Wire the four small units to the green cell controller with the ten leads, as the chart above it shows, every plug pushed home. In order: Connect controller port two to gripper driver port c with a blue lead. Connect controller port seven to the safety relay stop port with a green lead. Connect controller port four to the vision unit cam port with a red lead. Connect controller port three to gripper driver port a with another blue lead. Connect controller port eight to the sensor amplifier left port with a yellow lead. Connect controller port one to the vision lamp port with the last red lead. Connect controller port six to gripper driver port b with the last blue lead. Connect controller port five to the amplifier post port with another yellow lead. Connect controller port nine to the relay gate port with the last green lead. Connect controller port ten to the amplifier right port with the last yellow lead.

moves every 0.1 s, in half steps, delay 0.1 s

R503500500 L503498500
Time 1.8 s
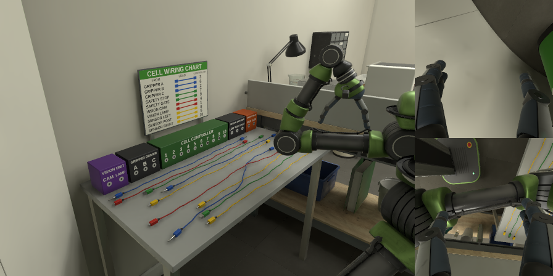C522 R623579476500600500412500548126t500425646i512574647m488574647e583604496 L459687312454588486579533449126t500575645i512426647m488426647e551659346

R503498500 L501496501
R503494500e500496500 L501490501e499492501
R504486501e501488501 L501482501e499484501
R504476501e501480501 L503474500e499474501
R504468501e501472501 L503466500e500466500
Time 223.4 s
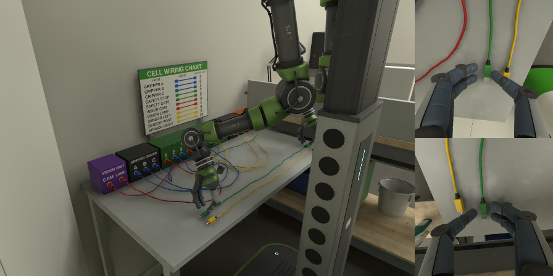C522 R632641577499600508425494566022t500480645i512519647m488519647e620548506 L499641439492600500571506429023t500521645i512481647m488481647e569548451

R497522497 L506522497
R499522499 L501522499
L501516499
hold
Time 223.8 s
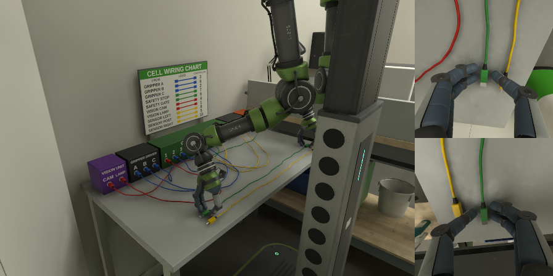C522 R632645576499600508425493566022t500480645i512519647m488519647e620548507 L501645439492600501571507430022t500521645i512481647m488481647e569548451

Lt500500501
R500506500t500503501i500495500m500496500 Lt500498501i500504500m500505500
R500506500501500501500t500503501m500495500 Lt500498501i500505500
Rt500503501i500495500m500495500 L499506501t500497501i500505500m500506500
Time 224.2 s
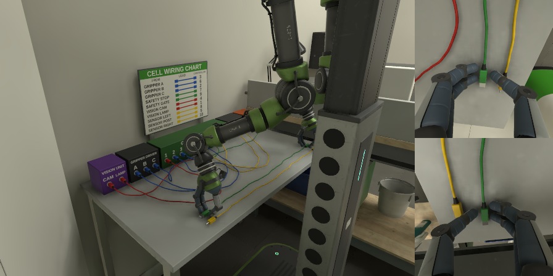C522 R632645576499600508425494566019t500481645i512517647m488518647e620548507 L501645438492600501571506430019t500519645i512482647m488483647e569548451

Rt500504500i500495500m500495500 Lt500497501i500505500m500505500
Rt500505500i500497500 Lt500496501m500503500
Rt500502499i500498499m500498499 Lt500496500
Rt500506498i500495498m500495498 Lt500498499i500502499m500503499
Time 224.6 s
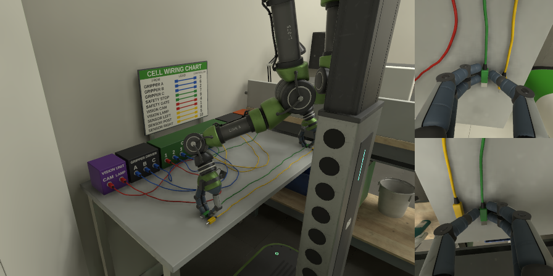C522 R632645576499600508425493566011t500485645i512513647m488513647e620548507 L501645438492600501571506430011t500516645i512487647m488488647e569548451

Rt500509496i500491496m500492496 Lt500494498i500506498m500507498
Rt500511496i500491497m500491497 Lt500490496i500509496m500510496
Rt500511496i500491497m500491497 Li500508497
Rt500511496i500491497m500491497 Lm500507497
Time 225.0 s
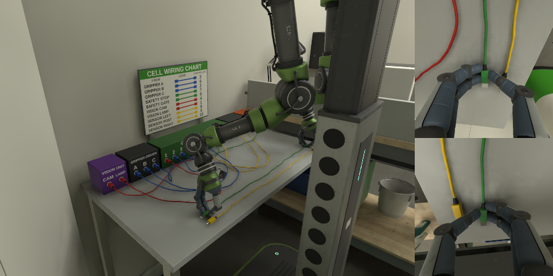C522 R632645576498600508425493566007t500487644i512511646m488511646e620548507 L501645438492600501571506429007t500514644i512490646m488490646e569548451

Ri500491496
hold
Rt500510497m500492497 Lm500507497
hold
R497498500 L500498503
R497492500 L500492503
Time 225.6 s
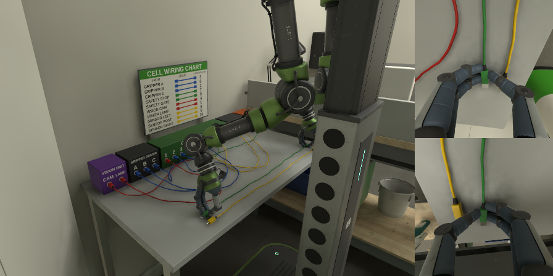C522 R632645576498600509425493566007t500487644i512510646m488511646e620548507 L501645438492600501571506430007t500514644i512490646m488490646e569548451

R496486499t500509497i500492497 L501486504
R497482497t500507498i500494498m500494498 L503482503t500495498i500504498m500505498
R499480496t500505498i500496498m500496498 L503480503t500495499i500504499
R499480496t500504498 L504482501
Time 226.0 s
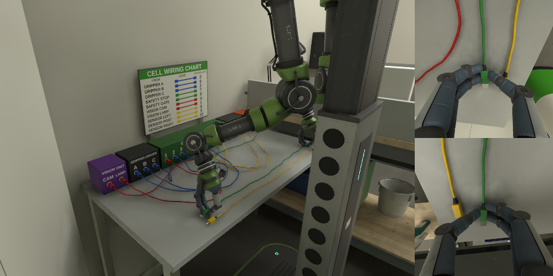C522 R631644576498600509425493566007t500487644i512511646m488511646e620548506 L501643439492600501571507430007t500514644i512489646m488490646e570548451

R499480496i500496499m500496499 L503480503
R497482497 L501482501
R497488497t500506498i500495498 L501486501t500495498m500504498
Rm500495498 Lm500503499
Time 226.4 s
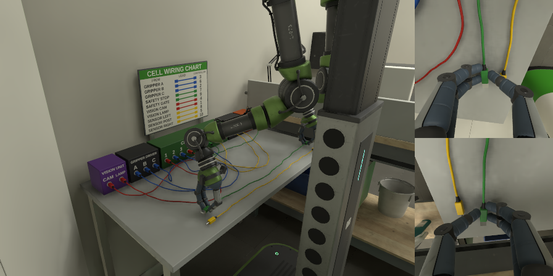C522 R631640575498600509426493566008t500486644i512511646m488511646e621548504 L501640440492600501571507430008t500515645i512489646m488490646e571547451

Lt500496499i500503499
hold
Lt500497499
hold
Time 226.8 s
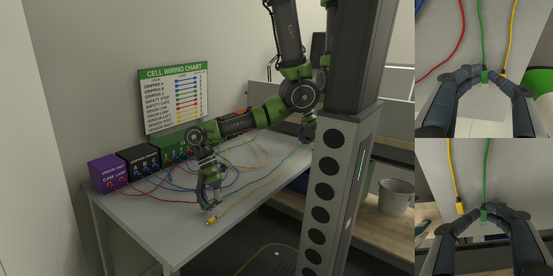C522 R631640575498600509425493566007t500486644i512511646m488511646e621547504 L501639440492600501571507430008t500515645i512489646m488490646e572547451

R490494504500496500500 L494494514500504500500
R470484515500488500500 L480484539500514500500t500497499m500503499
R450474523500478500500 L468472562499526501500
R437466524500470500500 L469462574499534501500
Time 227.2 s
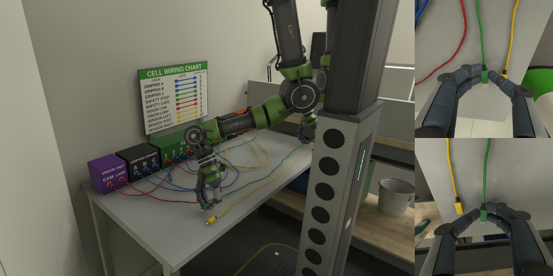C522 R629639576498600509424493565007t500486644i512511646m488511646e622547504 L500639442492600501569507428008t500515645i512489646m488490646e571547450

R439466523500464500500 L465464584500538500500
R446474519500460500500 L455472597500536500500
R453484520500458500500t500507498i500494498m500494498 L439482609501534499500t500496498i500504498m500504498
R456492523500456500500t500505498i500495498m500495498 L429488616501530499500t500495498
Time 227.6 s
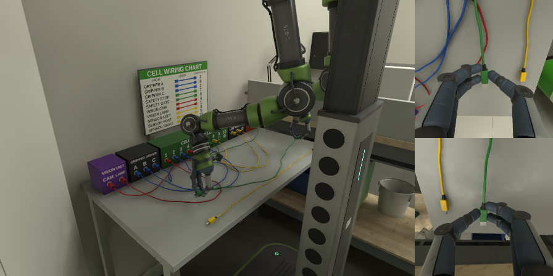C522 R620634580497600508414493550007t500486644i512511646m488511646e626548506 L495633454492600502554506416008t500515645i512489646m488490646e567548444

R454494528500456500500 L423490622501530499500
R451496533500456500500m500496498 L423490622500530500500t500493498i500505498m500505498
R450496535500456500500 L429488625500532500500t500494498
R449496536500456500500 L437488628500534500500t500493497i500506498m500506498
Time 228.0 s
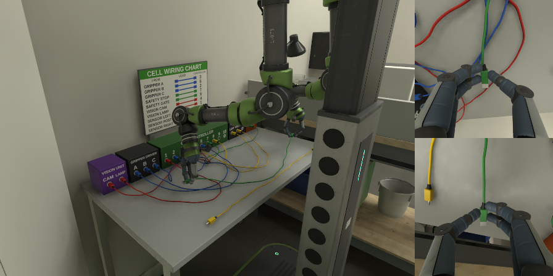C522 R613633584496600507404494528008t500486644i512511646m488511646e629548509 L483632473493600503539506408008t500515645i512489646m488490646e552551446

R450494535500458500500 L451490631501540499500t500494498i500505498m500505498
R450494535500458500500 L471490631501544499500t500495499m500504499
R450494535500458500500t500506498m500495498 L494492626500548500500t500495498m500505498
R447494535500456500500 L517494618500548500500t500493497i500506498m500506498
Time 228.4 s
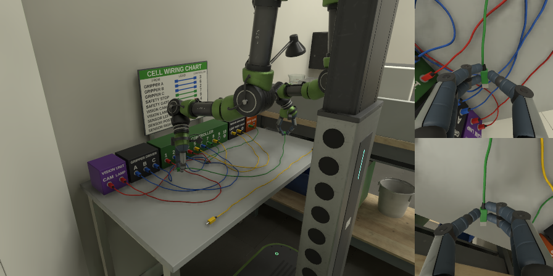C522 R604632590495600506400494505008t500486644i512511646m488511646e628550515 L474630494494600504520505402008t500514645i512489646m488490646e538551455

R450496535500456500500 L536496607500550500500
R450496535501456501500 L554496598500548500500t500497499i500504499m500504499
R450494535501458501500 L566498592500550500500t500496499
R449494536501458501500 L571498587500550500500t500497499
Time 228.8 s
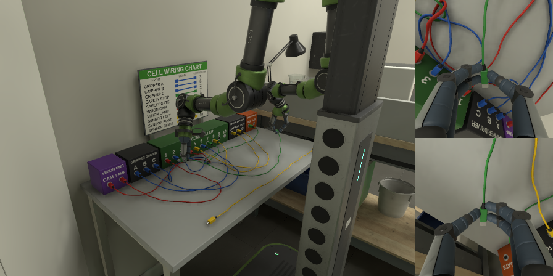C522 R596632595494600504402495481007t500486644i512511646m488511646e627550520 L478630512495600504493504400008t500514644i512489646m488490646e534550462

R447494535500458500500 L575498586501550499500
R447494535500456500500 L575500586500550497500t500495498i500504498
R447494535500456500500 L575500586500548497500t500496499
R449494533500456500500 L574500585500550500500
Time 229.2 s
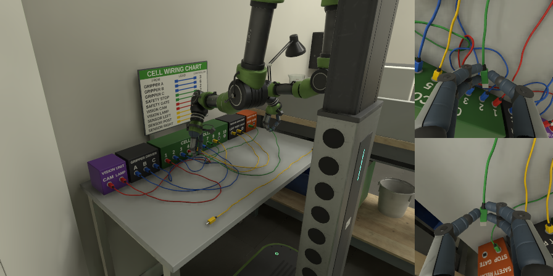C522 R587631601493600502409495459007t500486644i512511646m488511646e624551525 L489630526496600505466504406008t500515645i512489646m488490647e536550466

R450494535500458500500 L574498585500550500500
R447494535500458500500 L575498583500550500500i500503499
R450494535500458500500 L574498585500548497500m500503499
R451494533501460501500 L574498582500548497500
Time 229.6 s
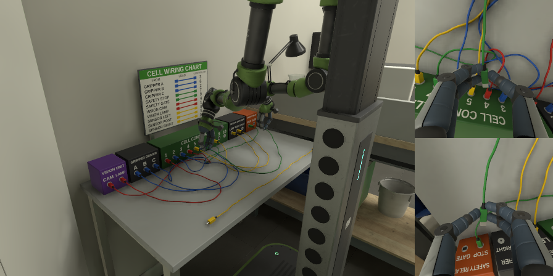C522 R579630607493600500421495439007t500486644i512511646m488511646e620551530 L501630540498600505442503419008t500515645i512489646m488490647e537549472

R457496528501464501500 L564498575500542497500
R466496522501470501500 L553498560500536500500
R477496514500480500500 L538498542500524500500
R487496507
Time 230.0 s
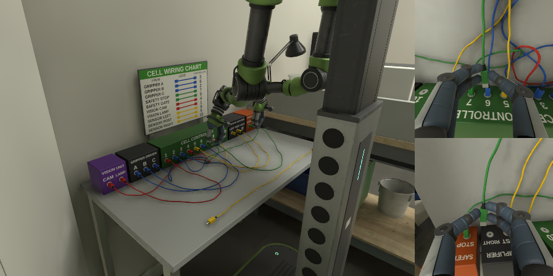C522 R572630612493600499436495424007t500486644i512511646m488511646e617551534 L511630552500600505424503435008t500515645i512489646m488490647e539547480

hold
L503500500501502499500
hold
hold
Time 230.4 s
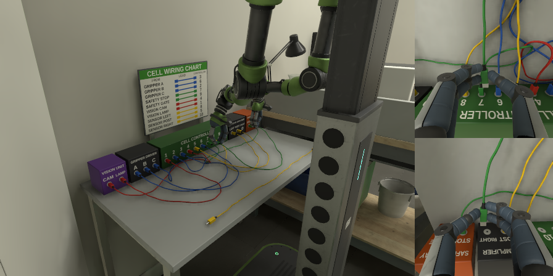C522 R570630613493600498439495421007t500486644i512511646m488511646e616551535 L514630555500600505420503439008t500515645i512489646m488490647e539546482

hold
L500498497
hold
R500498497
hold
R499498496501498499500
hold
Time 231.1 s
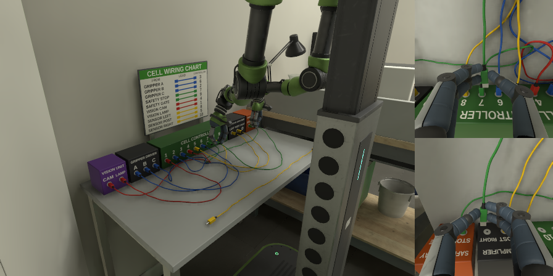C522 R570630613493600499439495421007t500486644i512511646m488511646e616551535 L514630555500600505420503440008t500515645i512489646m488490647e539546482

hold
R500498497500500500500
B500499500
B501492500
